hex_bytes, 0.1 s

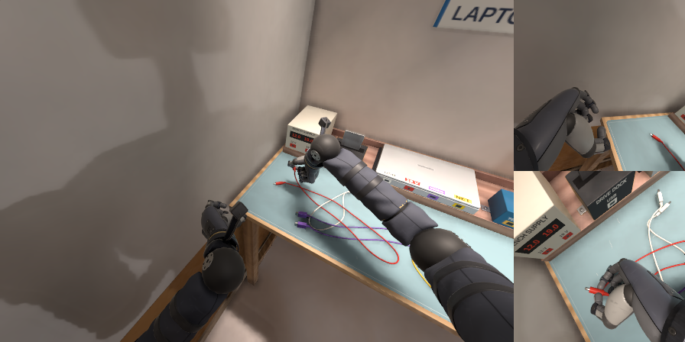R 127 504 542, -65 60 47, 72 68 14, 1, tips 18 34 107, 19 55 108, 6 45 64, -10 43 56, -22 41 51. L -67 470 341, 39 58 72, 87 3 -50, 16, tips 17 -26 106, 17 -69 108, 6 -44 74, -10 -40 66, -21 -39 60. Base. Camera 1403, 0 69 72, 100 0 0

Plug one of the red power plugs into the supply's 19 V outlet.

83581A80D82F8728D5FFF800800800800800800800800800800800800800800800800800800800800800D53800800800800800800800800800800800800800800800800800800
